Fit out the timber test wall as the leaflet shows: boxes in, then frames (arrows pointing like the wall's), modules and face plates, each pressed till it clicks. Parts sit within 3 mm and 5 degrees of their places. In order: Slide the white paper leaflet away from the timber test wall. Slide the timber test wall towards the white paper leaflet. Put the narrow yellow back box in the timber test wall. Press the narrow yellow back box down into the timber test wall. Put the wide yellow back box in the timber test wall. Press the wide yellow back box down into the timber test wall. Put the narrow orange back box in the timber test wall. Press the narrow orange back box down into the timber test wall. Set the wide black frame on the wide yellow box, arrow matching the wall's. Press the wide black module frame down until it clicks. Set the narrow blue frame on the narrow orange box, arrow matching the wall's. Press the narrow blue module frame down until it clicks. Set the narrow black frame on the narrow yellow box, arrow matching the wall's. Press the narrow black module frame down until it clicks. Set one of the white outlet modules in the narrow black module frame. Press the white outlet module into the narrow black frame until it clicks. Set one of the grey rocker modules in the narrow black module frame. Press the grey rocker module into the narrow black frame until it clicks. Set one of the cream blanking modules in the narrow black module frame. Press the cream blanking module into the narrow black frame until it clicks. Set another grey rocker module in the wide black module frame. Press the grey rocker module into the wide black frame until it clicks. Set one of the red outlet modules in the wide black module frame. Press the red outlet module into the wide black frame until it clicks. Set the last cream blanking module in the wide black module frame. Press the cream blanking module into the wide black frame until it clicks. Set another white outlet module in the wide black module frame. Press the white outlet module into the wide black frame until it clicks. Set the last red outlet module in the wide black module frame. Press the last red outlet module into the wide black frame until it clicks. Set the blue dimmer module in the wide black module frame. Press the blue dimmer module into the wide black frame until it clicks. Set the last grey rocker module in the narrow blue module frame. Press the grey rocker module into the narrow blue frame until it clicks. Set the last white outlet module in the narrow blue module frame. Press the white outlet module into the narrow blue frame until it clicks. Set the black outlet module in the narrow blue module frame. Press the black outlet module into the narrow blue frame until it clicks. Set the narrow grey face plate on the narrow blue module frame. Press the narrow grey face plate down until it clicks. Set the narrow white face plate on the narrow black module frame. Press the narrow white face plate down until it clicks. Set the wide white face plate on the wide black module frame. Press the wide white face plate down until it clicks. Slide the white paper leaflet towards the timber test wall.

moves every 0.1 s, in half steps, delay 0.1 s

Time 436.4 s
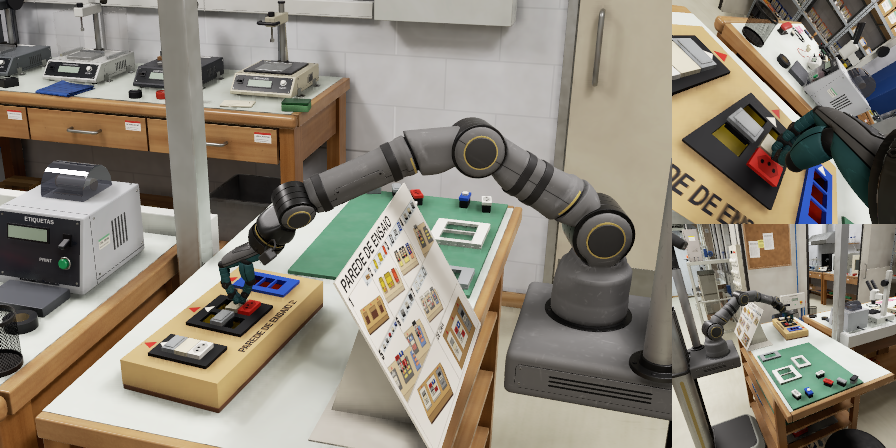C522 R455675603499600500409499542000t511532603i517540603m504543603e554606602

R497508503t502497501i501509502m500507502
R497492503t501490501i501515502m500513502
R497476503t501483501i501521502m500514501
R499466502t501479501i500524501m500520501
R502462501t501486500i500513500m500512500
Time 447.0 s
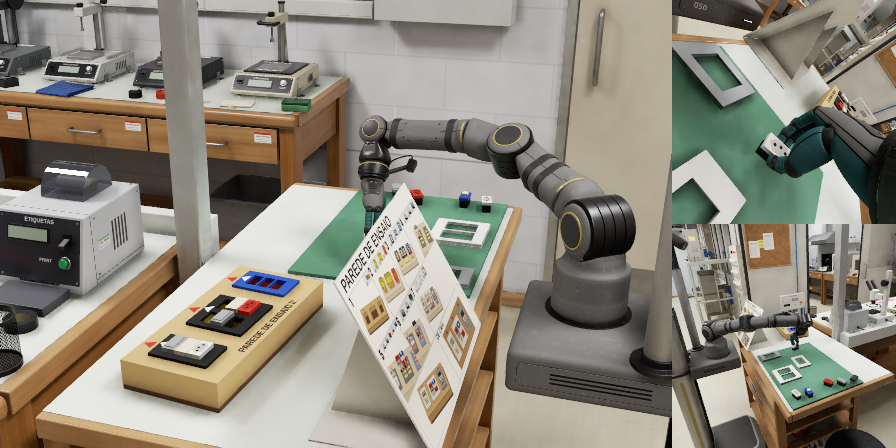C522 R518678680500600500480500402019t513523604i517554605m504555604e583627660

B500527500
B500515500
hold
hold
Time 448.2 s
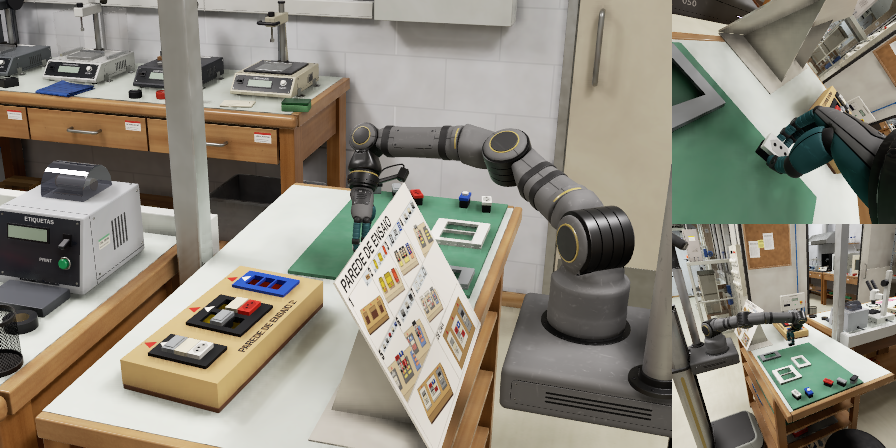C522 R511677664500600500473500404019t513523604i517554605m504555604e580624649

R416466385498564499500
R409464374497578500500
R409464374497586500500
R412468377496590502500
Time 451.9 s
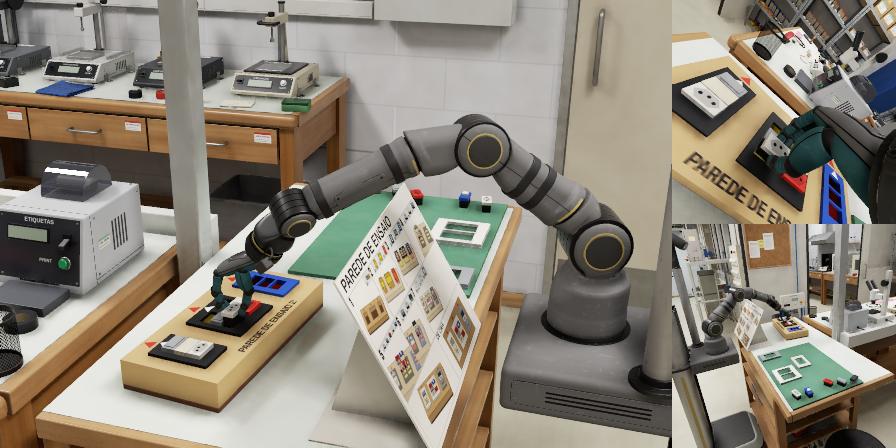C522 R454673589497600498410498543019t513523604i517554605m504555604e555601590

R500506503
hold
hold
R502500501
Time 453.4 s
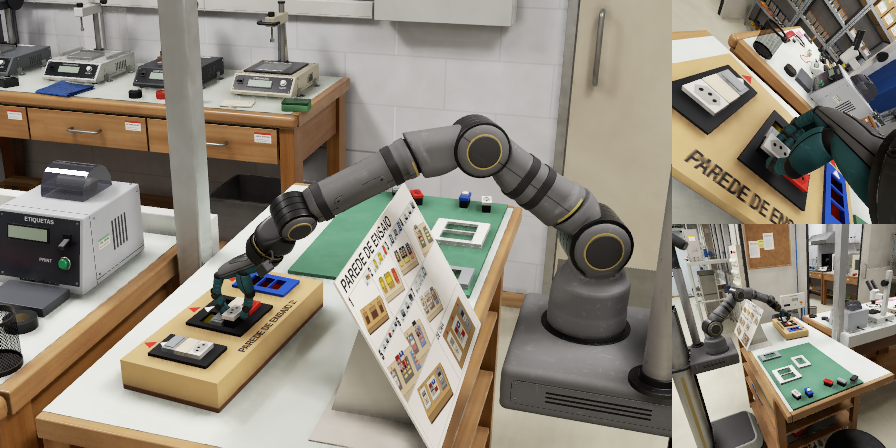C522 R454674589497600498410498543025t512520604i517558606m504559605e554601590

Rt500498500
Rm500501500
R499492502
R500482503
R500476503
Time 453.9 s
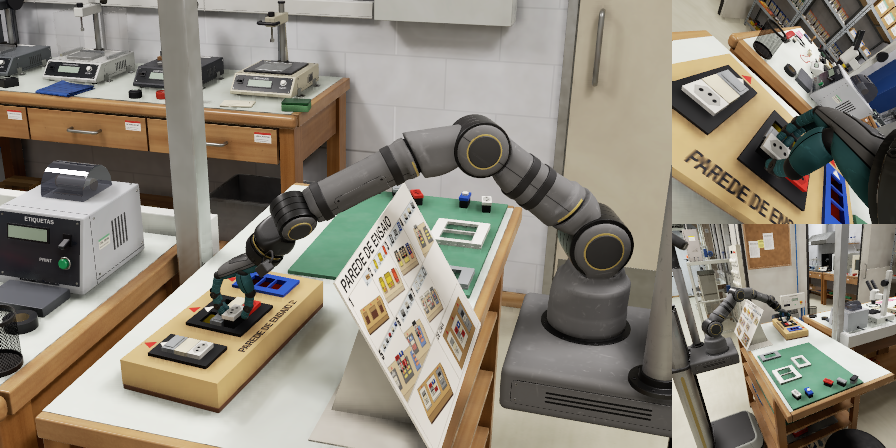C522 R454673589497600498410498543029t512518604i517560606m504560605e555601590

R500478503
R500484503t501505501i500493500m500495501
R500490503t501511501i500488500m500490501
Rt500512500i500492499m500488500
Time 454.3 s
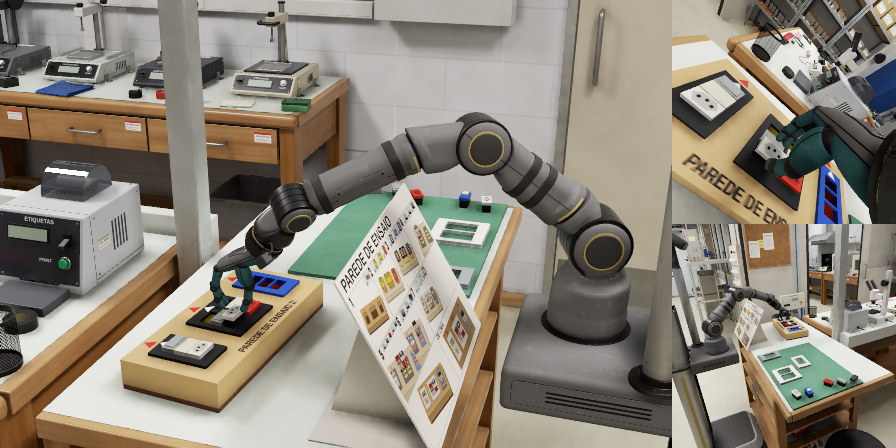C522 R454670589497600498410498543020t513522605i517554606m504556606e555601590

R502496501t500506499i500493499m500494499
Rt500505499i500495499
Rt502515494i500488496m500496498
Rt500501500i500499500m500499500
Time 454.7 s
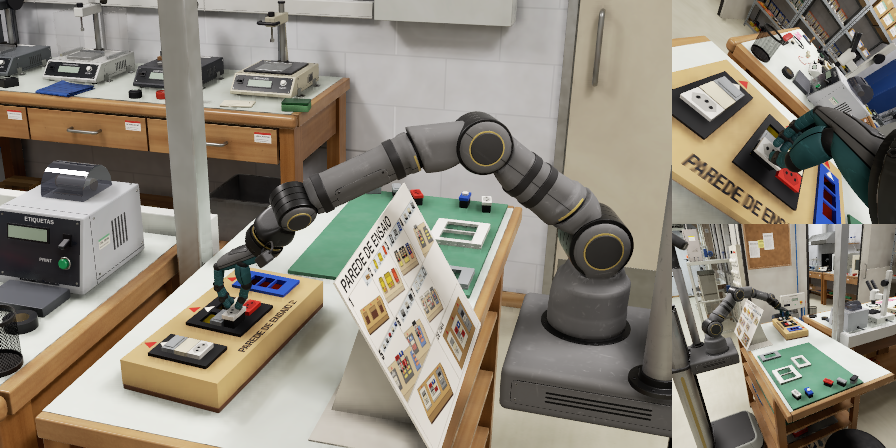C522 R454670589497600498410498543001t513533603i517545604m504549605e555600590

Rt501512495i500493497m500495498
Rt499496502i500504501m500500501
Rt500501500i500499500m500500501
R500502503t500497501i500500501m500502501
R500508503501498496500t500497501i500502501
R500516503502496494500
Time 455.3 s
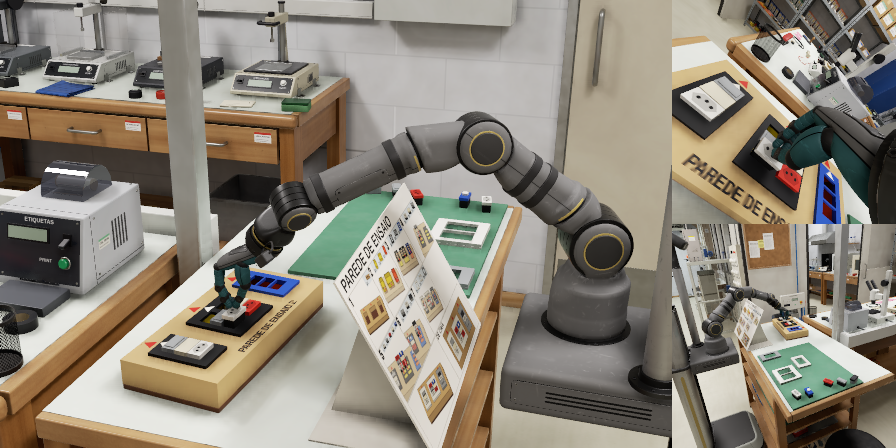C522 R454670589497600498410498543000t513534603i518545605m504548605e555601590

R499522502502496494500
R502528501503496497500
R502532501t500498501
R502532501m500500501
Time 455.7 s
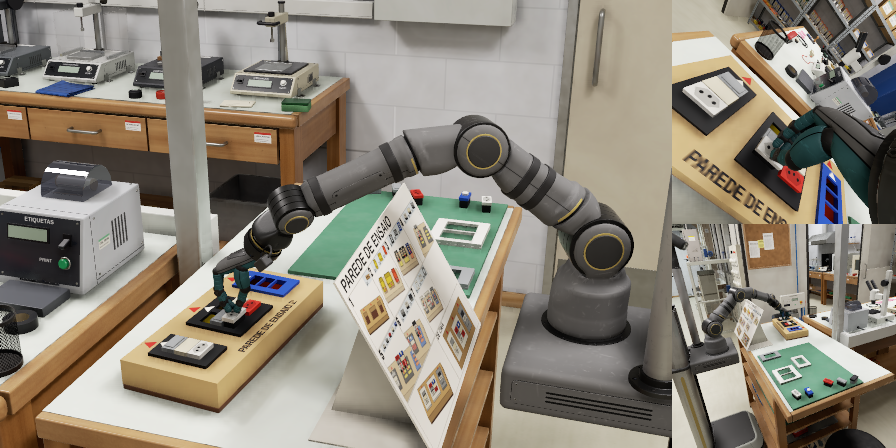C522 R454673589500600499409500541002t513532604i518547605m504548605e554602590

R502532501i500502501
R500534503
R500528503
R500530503i500502500
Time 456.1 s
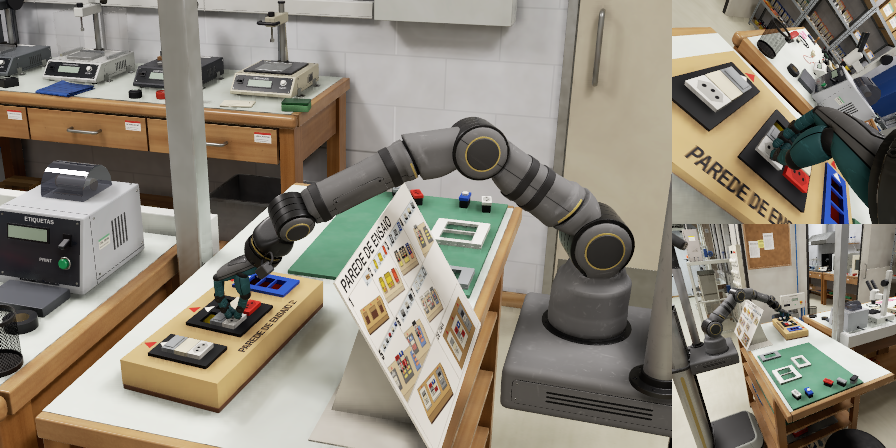C522 R454675589499600500409499541002t513532604i518547605m504548605e553603590

Rt500497500
Rt500497501
Rt500496501i500502501
Ri500503501m499501501
hold
R502528501t501493502i501506501m499504501
R502520501m500504501
R502510501t501491502i501508501m500506501
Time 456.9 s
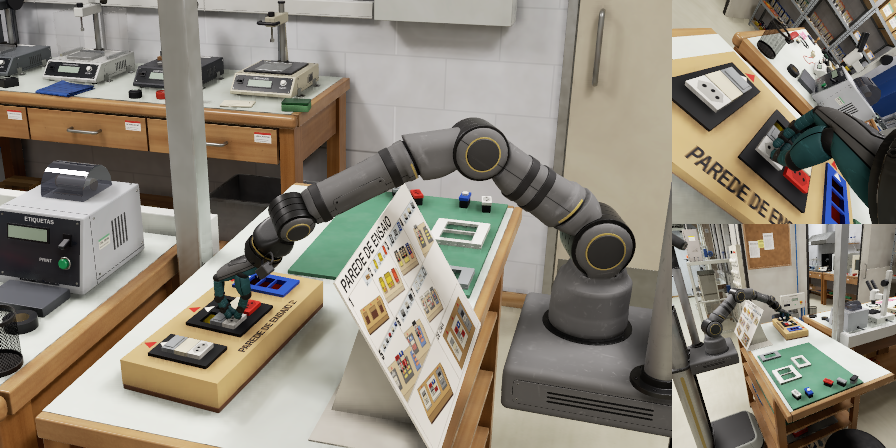C522 R454675589499600499409499541002t512532604i517547605m503547605e553603590

R500494503t501483501i500514500m500512501
R500478503t501475500i500520499m500519500
R500468503t501472500i500522499m500521500
R497464503t500491500i500518500m500516500
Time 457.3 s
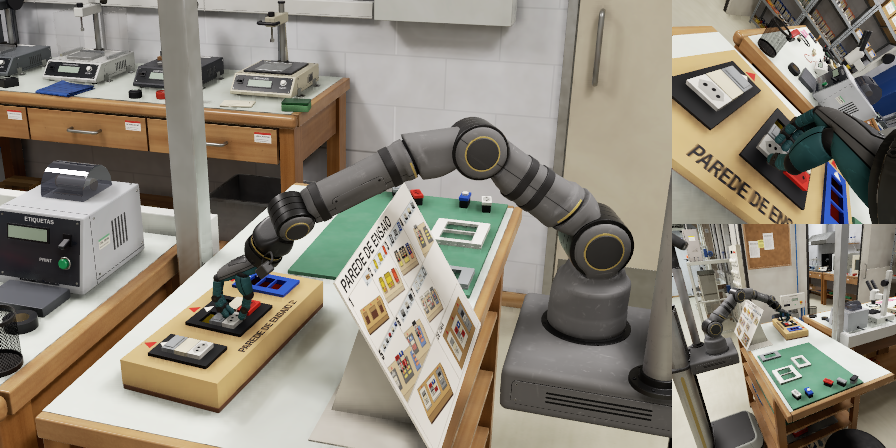C522 R455674589500600500409500541024t513520605i518557604m503556605e554602590

Rt499502500i500501501m500501500
R500486500t499507500i500493501m500495500
Ri500492501m500494500
R502498501i500495500
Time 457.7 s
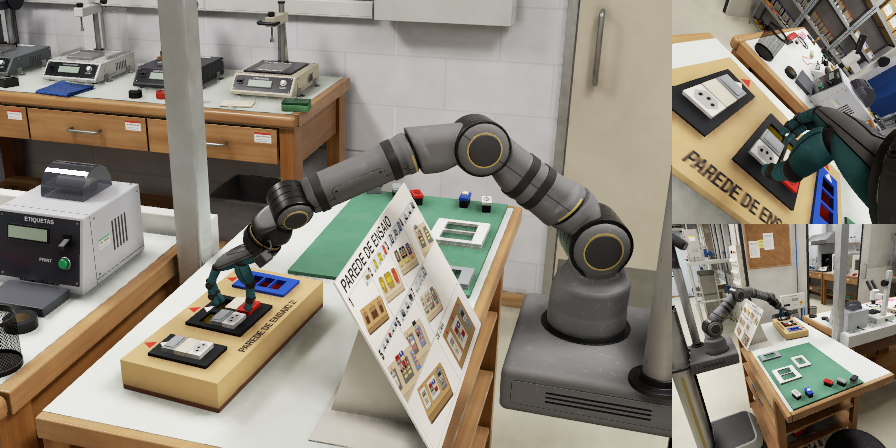C522 R454670589500600500409500541043t513512605i518569605m503567605e555601591

hold
hold
B500497500
B500488500
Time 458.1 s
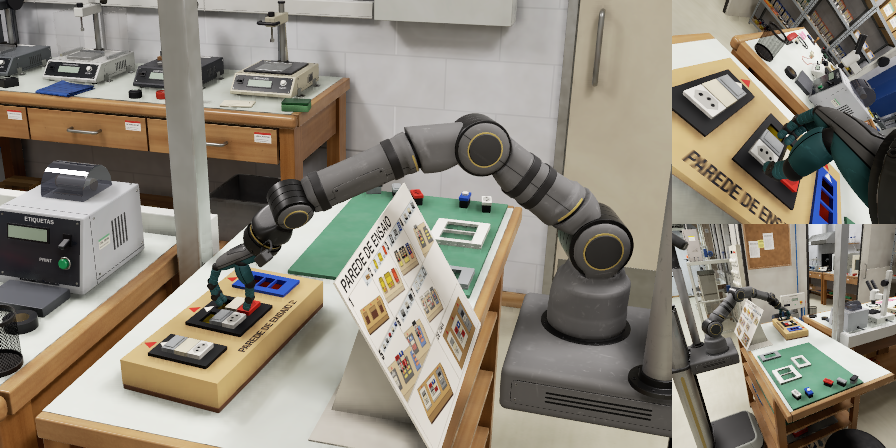C522 R455670589500600500409500541037t513514604i518564605m503564605e555601591

B500474500
B500459500
B500447499
B500438499
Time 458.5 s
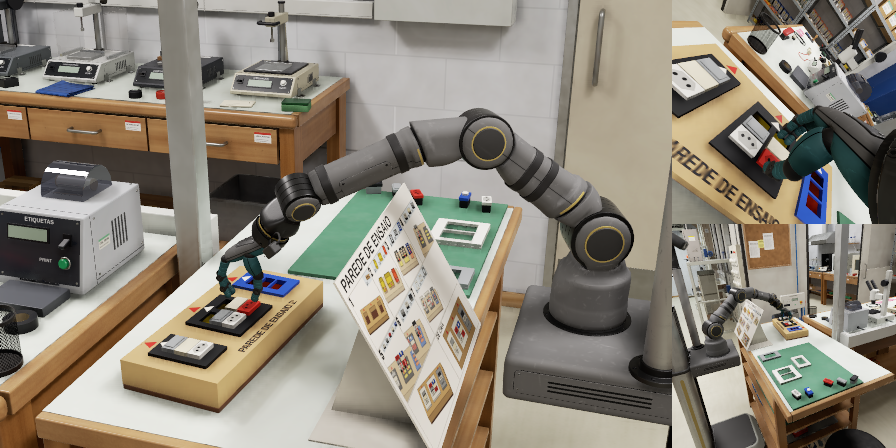C522 R459670603500600500409500541037t513514604i518564605m503564605e560601604

B500433499
B500432499
B500435499
B500441500
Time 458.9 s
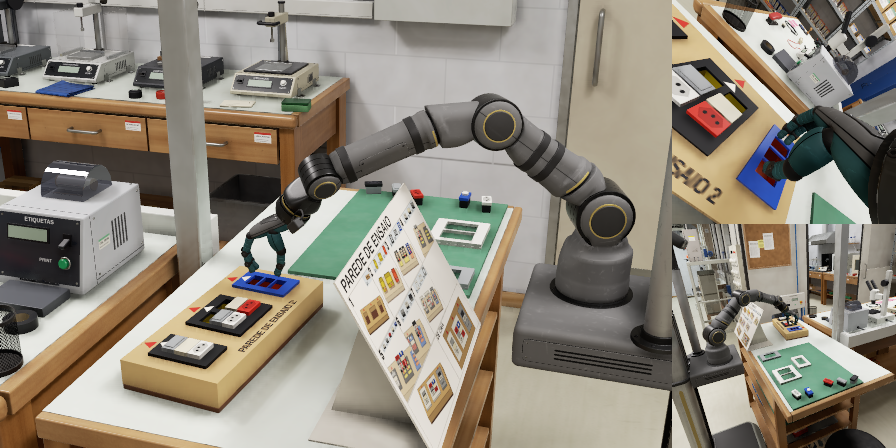C522 R467669625500600500409500541037t513514604i518564605m503564605e566601623

B500450500
B500462500
B500476499
hold
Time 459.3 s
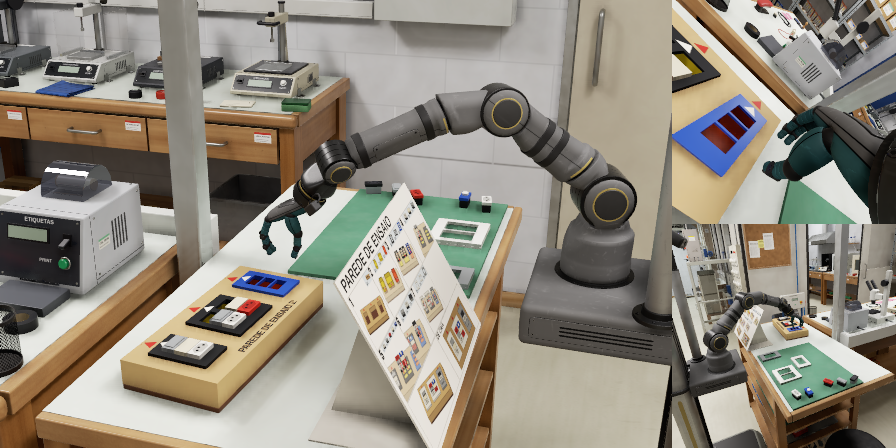C522 R473669644500600499409500541037t513514604i518564605m503564605e573601644

hold
hold
hold
hold
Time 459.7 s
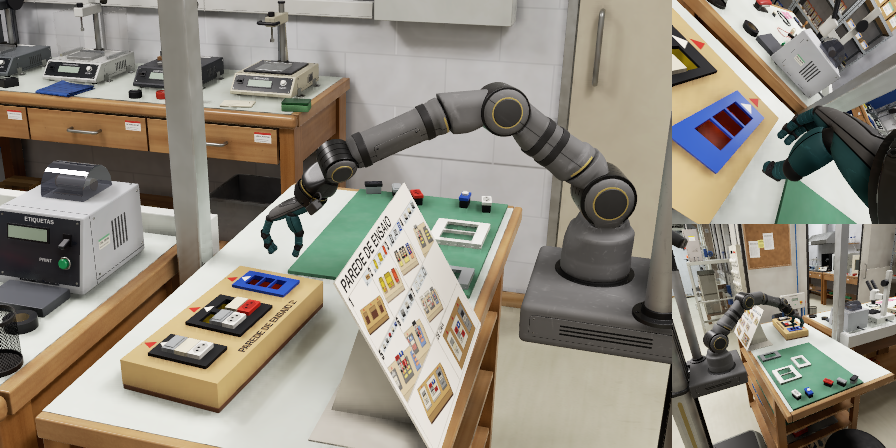C522 R473670644500600500409500542037t513514604i518564605m503564605e573601645

R514500521500498500500
R527502543500496500500
R548504580500494500500
R565508610500490500500
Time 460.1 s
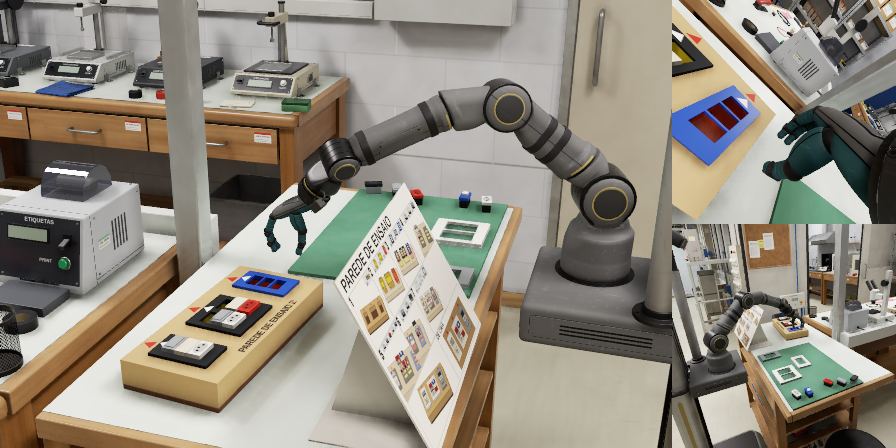C522 R475670647500600500409500540037t513514604i518564605m503564605e575600646

R580508633500486500500
R587510643500484500500
R590510649500482500500
R589510650498480499500
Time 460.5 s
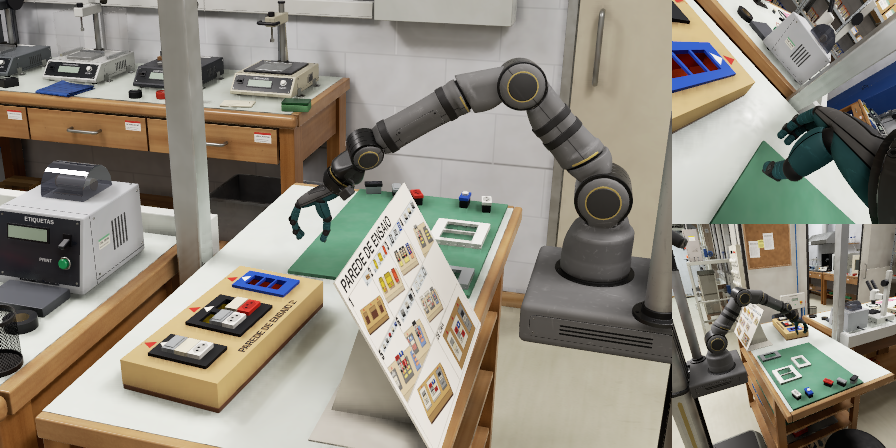C522 R490672671499600500405499532037t513514604i518564605m503564605e586591658

R591510652500478497500
R589510650500476497500
R591510652500476500500
R591510652500476500500
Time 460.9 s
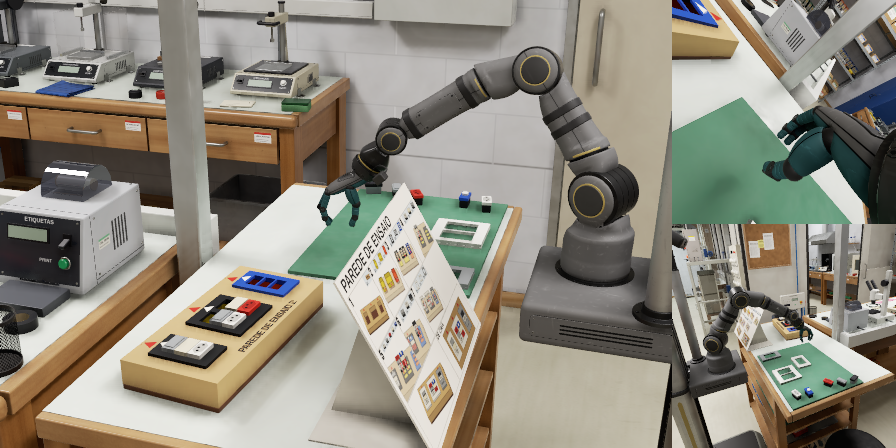C522 R504673694500600500402500520037t513514604i518564605m503564605e597590674

R592510653500476500500e589542612
R591508652500474500500e587554605
R592510653500476500500e582562596
R592510653500476500500
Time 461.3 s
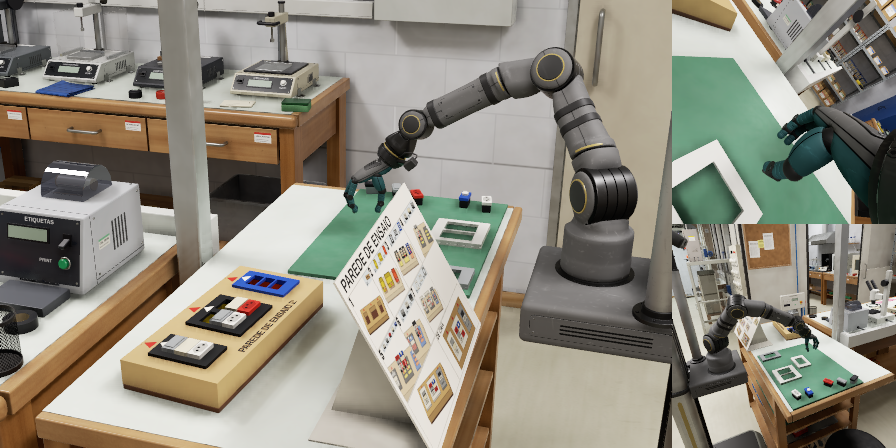C522 R519675718500600500400500506037t513514604i518564605m503564605e611597691

R591512652500478500500
R591512652500478500500
R589510650500480500500
R587510646500482500500
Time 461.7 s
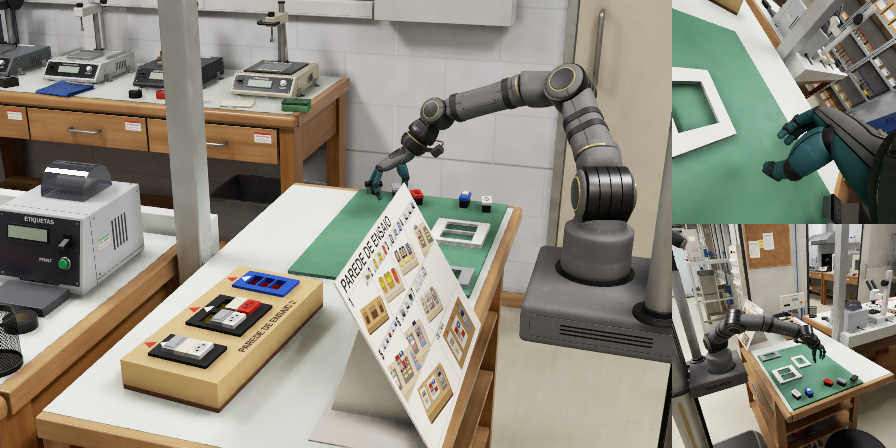C522 R534677743500600499400500494037t513514604i518564605m503564605e620609702

R580510630501486498500
R568510610501488498500
R551510580
R534508556
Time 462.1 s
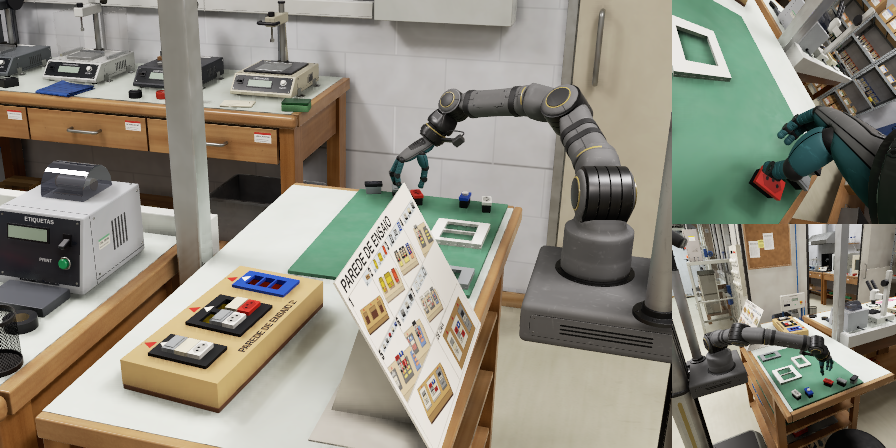C522 R546678762500600499401500486037t513514604i518564605m503564605e619621707

R519506534
R510504519500498500500
R505502509
R502502504
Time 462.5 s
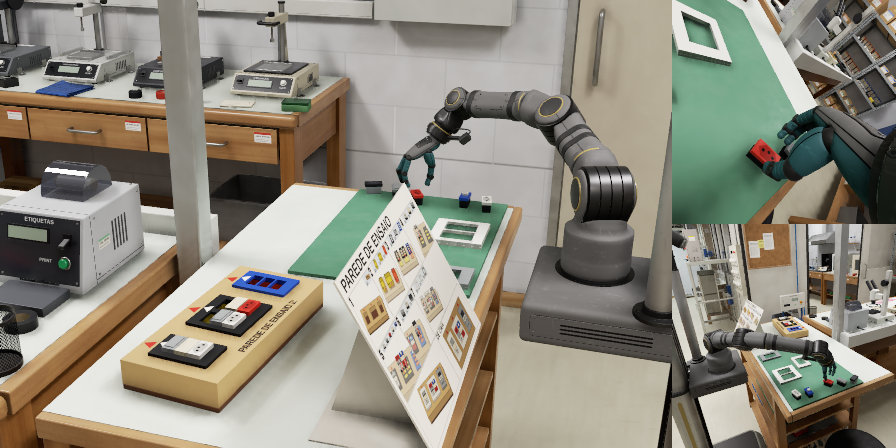C522 R549679766500600499401500485037t513514604i518564605m503564605e617625708

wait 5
R498498499
hold
hold
R498500499
hold
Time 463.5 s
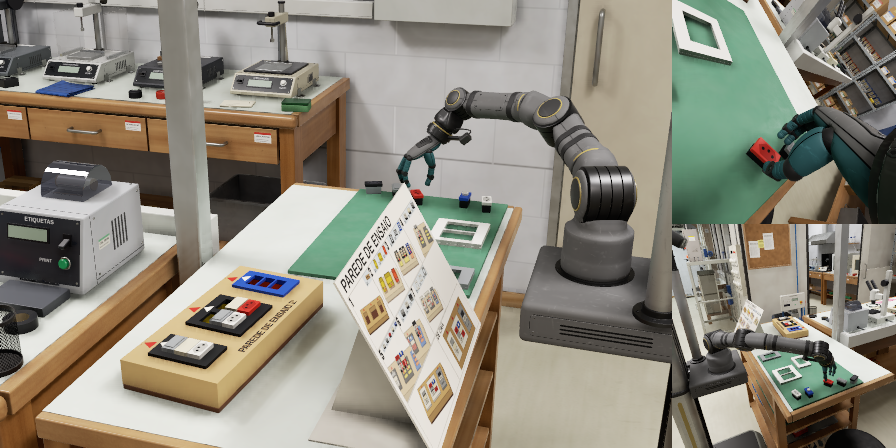C522 R549679766500600499401500485037t513514604i518564605m503564605e616625708

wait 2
R498508499
R498516499503502500500
R500526497
R500530497
R498526499
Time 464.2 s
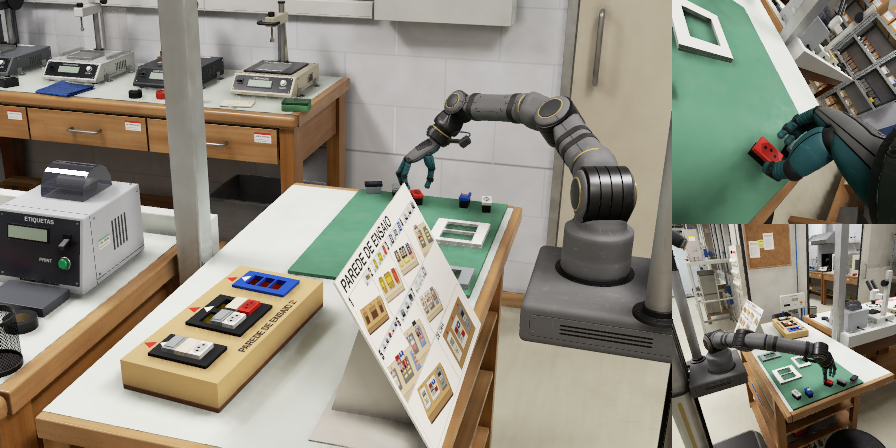C522 R549682766500600501401500486037t513514604i518564605m503564605e617625708

R498522499t500502500i500498500m500498500
R498514499t500507500i500492500m500492500
Rt500506500i500494500m500494500
R500504500i500498500m500499500
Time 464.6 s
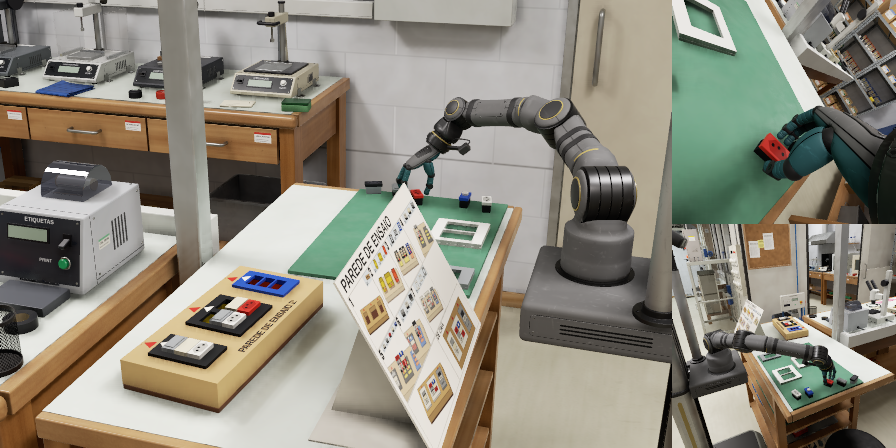C522 R549686766500600501401500486029t513518604i518559605m503560605e618626709

Rt500501500i500499500m500499500
Rt500504500i500496500m500496500
hold
Rt500504500i500496500m500495500
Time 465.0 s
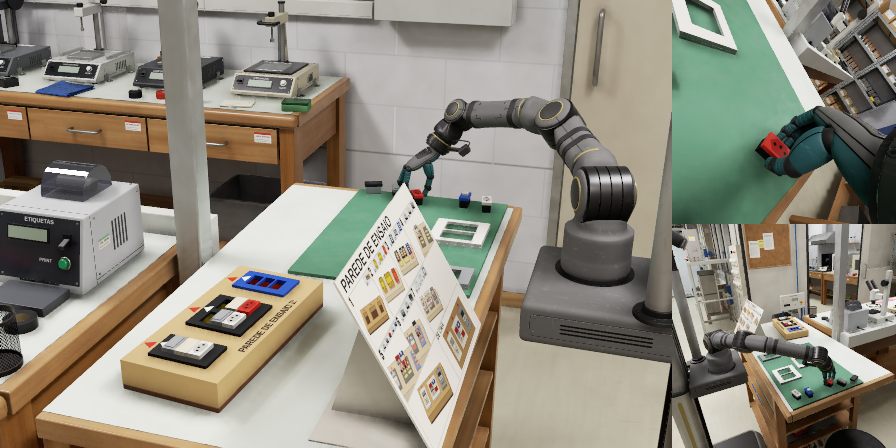C522 R549686766500600501401500486022t513522604i518556605m503557605e617627709

Ri500499500m500501500
Rt500507498i499497499m500500499
R500498500t501511497i499494498m500498499
R498490499t501510497
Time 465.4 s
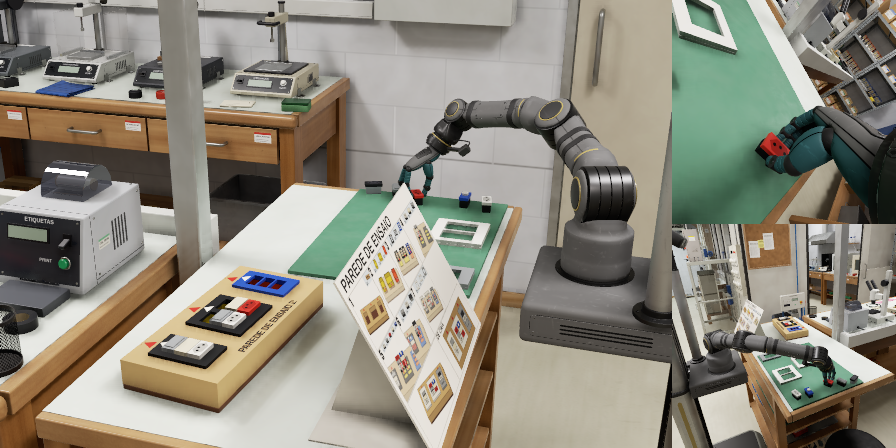C522 R549686766500600501401500486020t513523605i518555605m503556605e617627709

R498478499t501510498i500492498m501495499
R498458499
R500444500
R500440500i500493498
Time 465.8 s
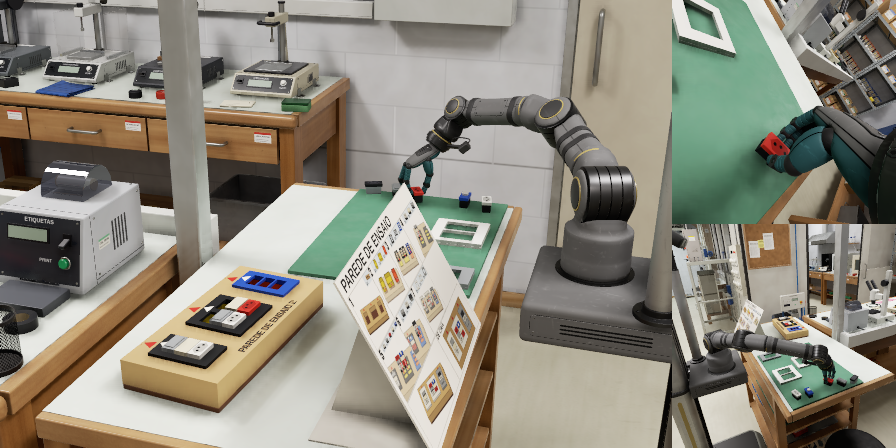C522 R549683766500600501401500486019t513524605i518555605m504555605e617626708

R500446500
R498464499
hold
hold
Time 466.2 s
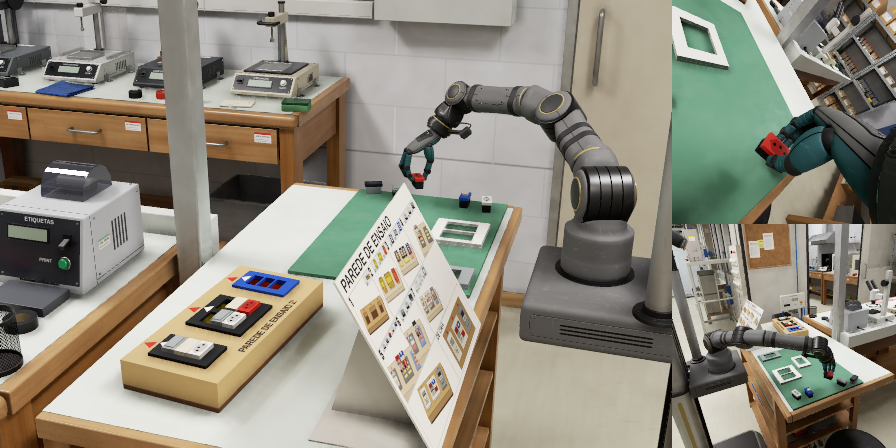C522 R549674766500600501401500486019t513523605i518554605m504555605e617622707

hold
hold
B500503500
B500511500
B500524500
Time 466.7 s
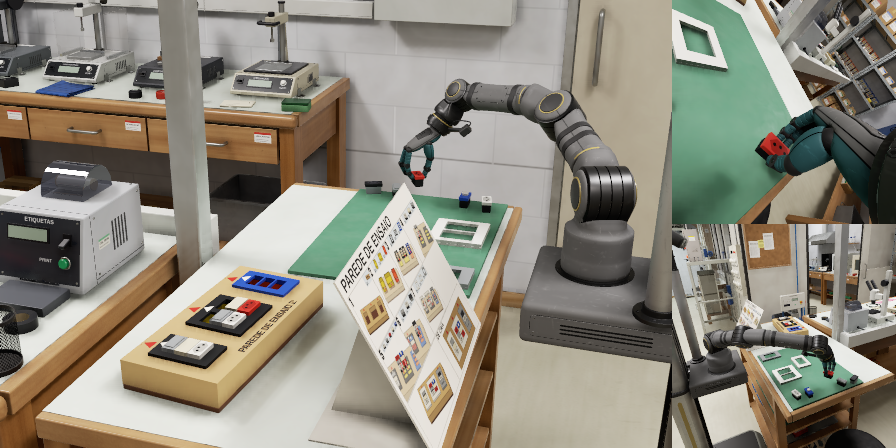C522 R549674766500600501401500486019t513523605i518554605m504555605e617622707

B500538500
B499550500
B499559501
B499566501
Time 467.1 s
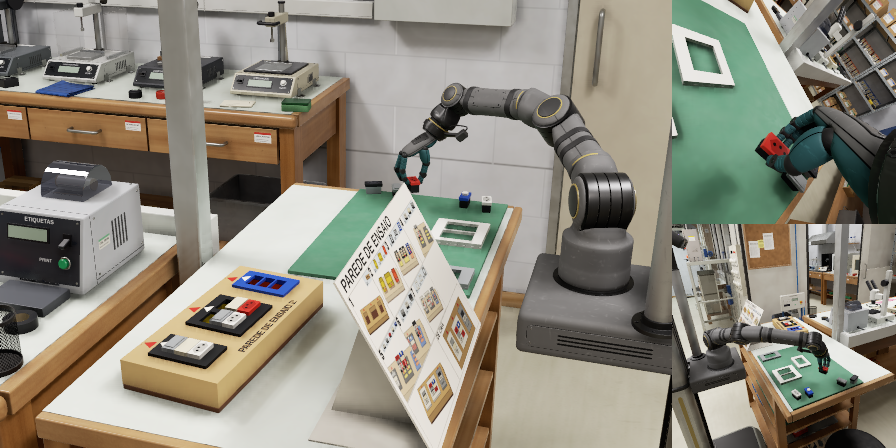C522 R544674753500600500401500486019t513523605i518554605m504555605e613622694

B500570501
B500571500
B500568500
B499564500
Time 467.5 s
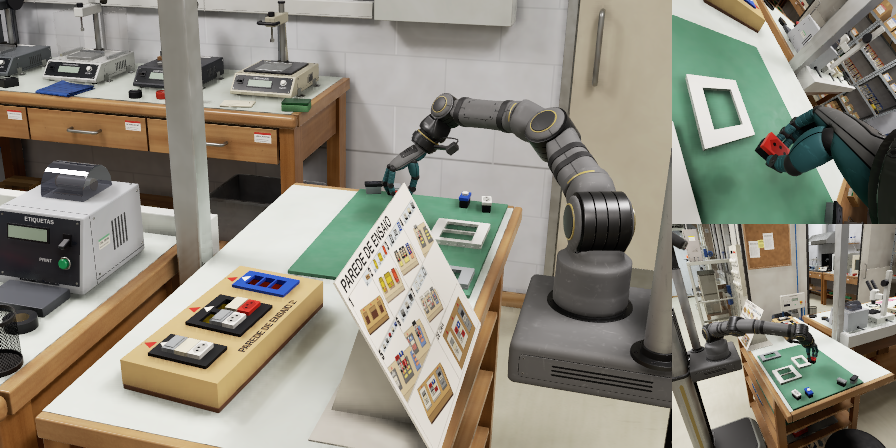C522 R534674724500600501401500485019t513523605i518554605m504555605e601622663

B499556500
B500546500
B500534500
B500521500
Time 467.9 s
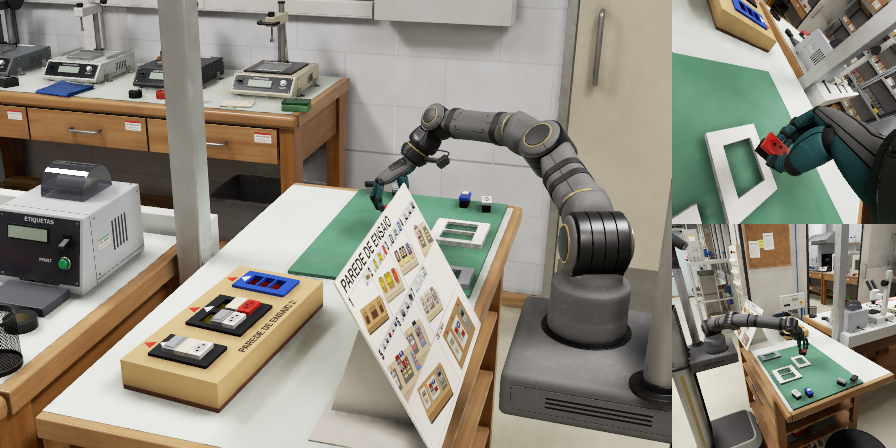C522 R527674704500600501401500485019t513523605i518554605m504555605e595622645

hold
hold
hold
Rt502511497m499497499
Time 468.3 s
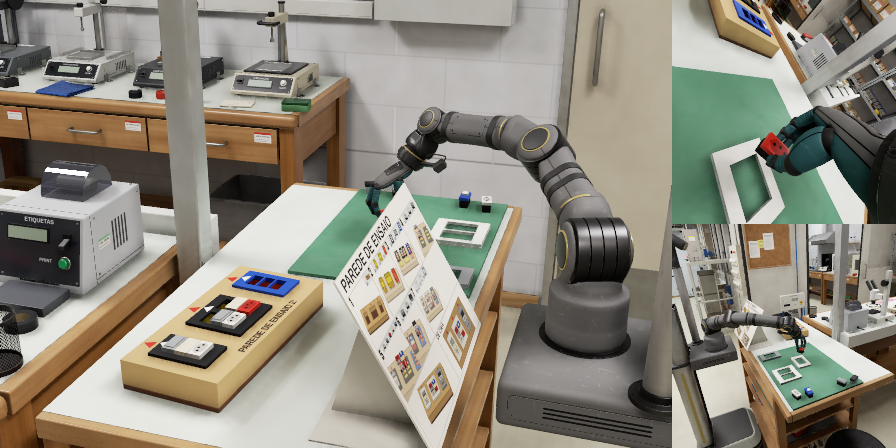C522 R526674701500600501401500485019t513523605i518554605m504555605e595622642

hold
hold
hold
R486498483500502500500
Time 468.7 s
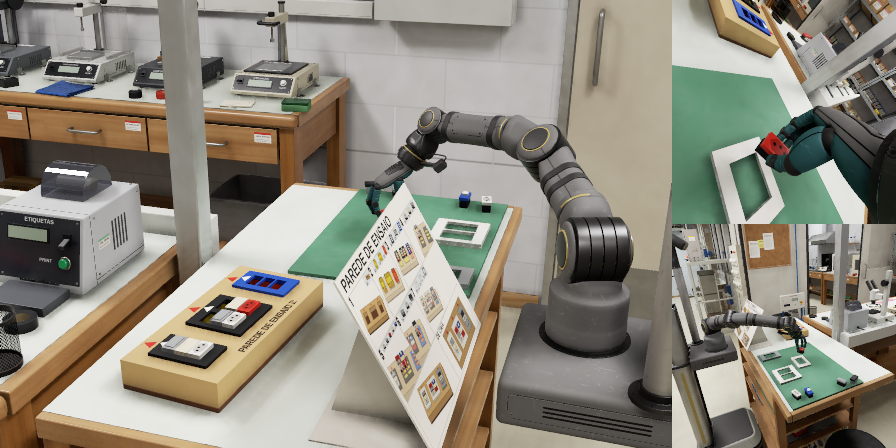C522 R526674701500600501401500485019t514524605i518555605m503555605e595622643

R469496462500504500500
R446492430500506500500
R428490402500510500500
R413488382500514500500
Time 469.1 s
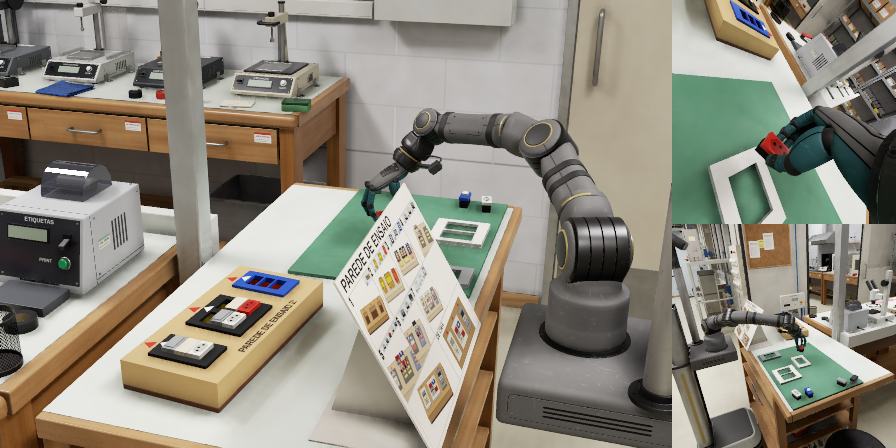C522 R523673697500600501401500487019t514524605i518555605m503555605e596618641

R405488370500518500500
R400488366500520500500
R398488365500522500500
R398488365500524500500
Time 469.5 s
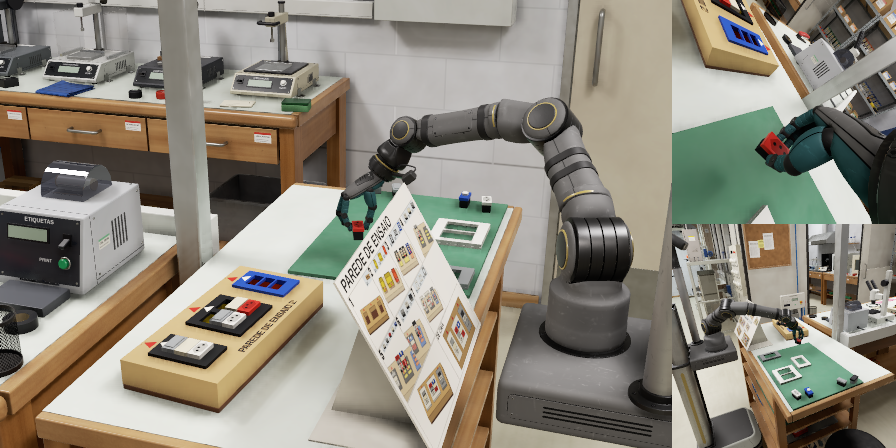C522 R508672677501600501400501496019t514524605i518555605m503555605e594606635

R400486364500524500500
R400486364500524500500
R398486365500524500500t500510497i499494498
R398486365500526500500
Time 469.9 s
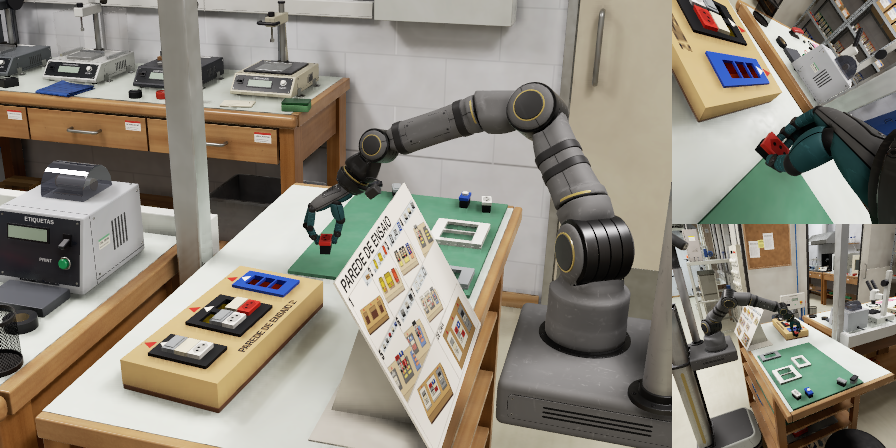C522 R489670653501600501401501511019t514524605i518555605m503555605e581595621

R398488365500526500500
R398488365500526500500e422496415
R398486365500524500500
R398488365500524500500
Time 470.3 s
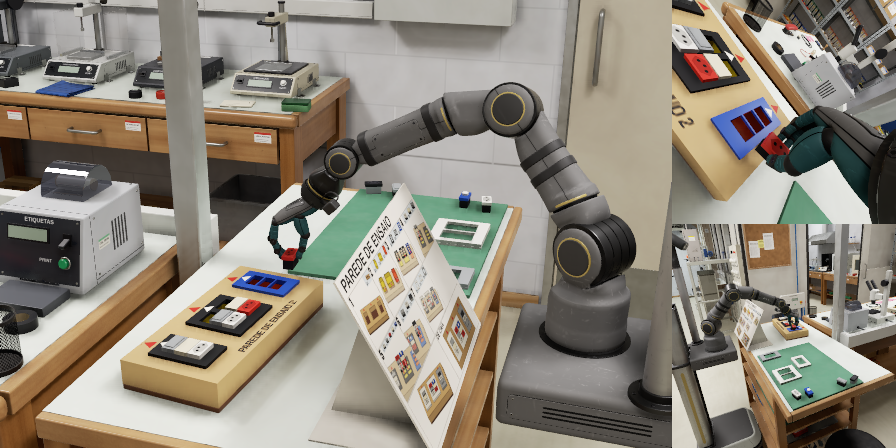C522 R475668634502600501403502523019t513524604i517555605m503555605e570593610

R398488365500522500500
R398490365502520501500
R401492368502518501500
R413500382502514501500
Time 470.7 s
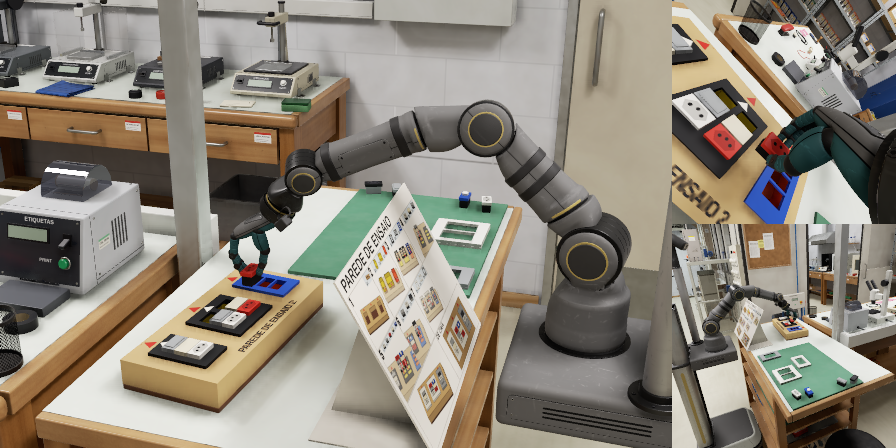C522 R458666613503600500407503536019t513524604i517555605m503555605e557598598

R429506403499512502500
R453518438
R474524466
R489524486
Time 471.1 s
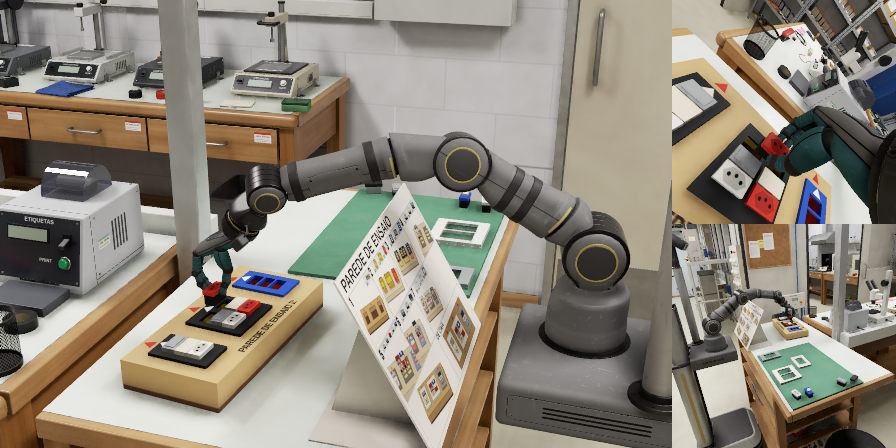C522 R444668595503600500410502543019t513524604i517555605m503555605e546610587

R495518496t499510497
hold
hold
hold
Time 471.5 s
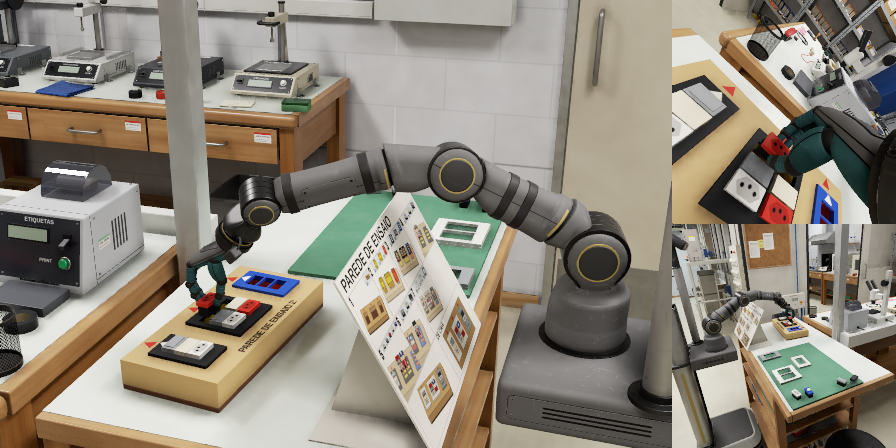C522 R443671594502600500410502543019t512524604i517555605m503555605e545611587

R502500501
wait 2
R502502501504498501500
R502504501509498502500
R502506501
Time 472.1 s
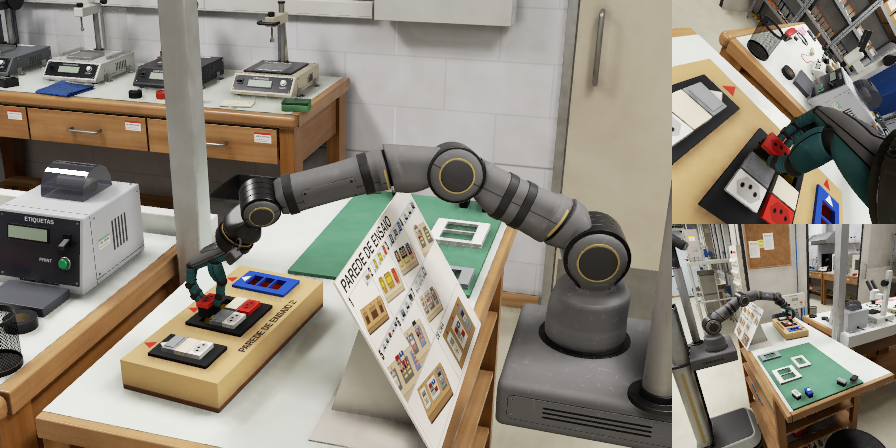C522 R443671594502600500409502542019t512524604i517555605m503556605e545611587

R502508501506500502500
R500508500
R500508500
R500508500
